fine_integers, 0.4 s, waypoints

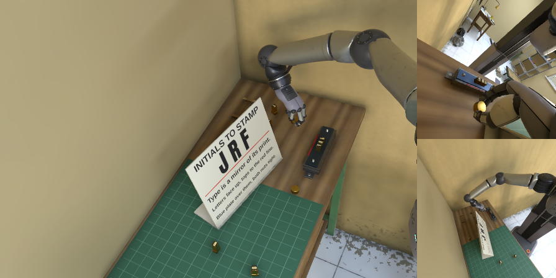R 353 -471 87, 0 -1 -100, -66 75 0, 16, tips 13 24 104, 19 53 106, 6 53 105, -8 36 47. Base. Camera 325 428 1023, 22 -64 -74, -98 -18 -13
35316,-47104,8681,11086,-29361,79,1644,1255,2377,10422,1938,5265,10559,590,5297,10529,-835,3607,4691,0,0,0

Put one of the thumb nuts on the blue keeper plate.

26956,-47399,7940,7531,-30496,35,128,1367,3604,10079,1858,4531,10314,570,4829,10363,-832,3564,4725,0,0,0
